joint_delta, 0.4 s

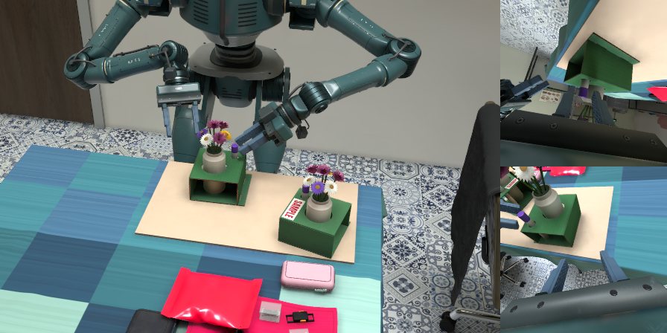R joints 39 34 -63 135 16 -88 -124, 412 -57 77, 66 25 -71, 35 -94 0, 60. L joints 61 58 -73 108 -76 37 142, 483 110 102, 28 -78 -56, 94 34 0, 32. Torso joints 333. Camera 1734 291 962, -80 -10 -59, -15 99 3

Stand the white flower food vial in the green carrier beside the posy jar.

L508561534528563540465528
